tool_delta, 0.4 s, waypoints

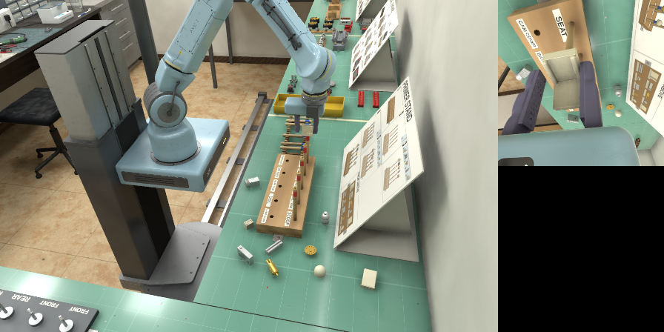R 139 590 914, 0 100 0, 97 0 -25, 39. Base. Camera 743, -4 61 79, 100 7 0

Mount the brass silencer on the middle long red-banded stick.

R490499449500500497500 B500500500
